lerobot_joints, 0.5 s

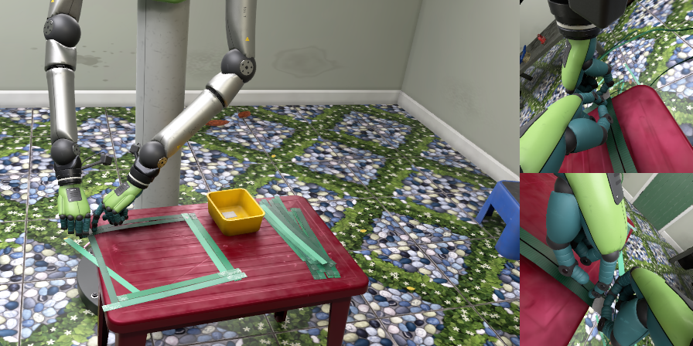R joints 26 -1 -65 23 73 -7 -43, 454 -16 475, -1 -1 -100, 75 66 -2, 0, tips 18 41 106, 19 52 107, 7 44 70, -10 40 63, -21 39 57. L joints 11 11 -46 54 32 -25 -22, 400 66 496, -7 7 -99, -70 71 10, 0, tips 33 -78 94, 29 -111 120, 5 -41 64, -10 -38 59, -22 -37 55. Camera 1604 680 1397, -87 -18 -47, -26 96 11
{"right_j1.pos": 26.1, "right_j2.pos": -1.3, "right_j3.pos": -64.9, "right_j4.pos": 22.7, "right_j5.pos": 73.1, "right_j6.pos": -7.3, "right_j7.pos": -42.9, "right_grip.pos": 0, "right_thumb_x.pos": 17.7, "right_thumb_y.pos": 40.6, "right_thumb_z.pos": 105.9, "right_index_x.pos": 19.2, "right_index_y.pos": 52.3, "right_index_z.pos": 106.8, "right_middle_x.pos": 6.7, "right_middle_y.pos": 43.6, "right_middle_z.pos": 70.4, "right_ring_x.pos": -9.6, "right_ring_y.pos": 40.1, "right_ring_z.pos": 62.8, "right_little_x.pos": -21.0, "right_little_y.pos": 39.2, "right_little_z.pos": 56.9, "left_j1.pos": 11.0, "left_j2.pos": 10.8, "left_j3.pos": -45.7, "left_j4.pos": 54.0, "left_j5.pos": 32.3, "left_j6.pos": -25.4, "left_j7.pos": -22.4, "left_grip.pos": 0, "left_thumb_x.pos": 32.7, "left_thumb_y.pos": -78.2, "left_thumb_z.pos": 94.3, "left_index_x.pos": 29.0, "left_index_y.pos": -110.6, "left_index_z.pos": 120.3, "left_middle_x.pos": 5.3, "left_middle_y.pos": -40.6, "left_middle_z.pos": 63.7, "left_ring_x.pos": -10.2, "left_ring_y.pos": -37.7, "left_ring_z.pos": 59.1, "left_little_x.pos": -21.7, "left_little_y.pos": -37.2, "left_little_z.pos": 54.7}

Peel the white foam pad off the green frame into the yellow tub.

{"right_j1.pos": 24.8, "right_j2.pos": 1.4, "right_j3.pos": -64.3, "right_j4.pos": 29.2, "right_j5.pos": 50.6, "right_j6.pos": -9.6, "right_j7.pos": -21.0, "right_grip.pos": 0, "right_thumb_x.pos": 17.7, "right_thumb_y.pos": 35.3, "right_thumb_z.pos": 106.5, "right_index_x.pos": 18.7, "right_index_y.pos": 58.6, "right_index_z.pos": 107.6, "right_middle_x.pos": 6.3, "right_middle_y.pos": 43.6, "right_middle_z.pos": 70.3, "right_ring_x.pos": -9.7, "right_ring_y.pos": 41.4, "right_ring_z.pos": 64.0, "right_little_x.pos": -21.6, "right_little_y.pos": 40.3, "right_little_z.pos": 57.6, "left_j1.pos": 11.3, "left_j2.pos": 10.3, "left_j3.pos": -45.6, "left_j4.pos": 52.7, "left_j5.pos": 31.2, "left_j6.pos": -26.3, "left_j7.pos": -21.8, "left_grip.pos": 0, "left_thumb_x.pos": 32.9, "left_thumb_y.pos": -77.7, "left_thumb_z.pos": 94.6, "left_index_x.pos": 27.0, "left_index_y.pos": -100.1, "left_index_z.pos": 124.6, "left_middle_x.pos": 5.2, "left_middle_y.pos": -39.8, "left_middle_z.pos": 64.4, "left_ring_x.pos": -10.3, "left_ring_y.pos": -37.8, "left_ring_z.pos": 59.0, "left_little_x.pos": -21.5, "left_little_y.pos": -37.2, "left_little_z.pos": 54.6}
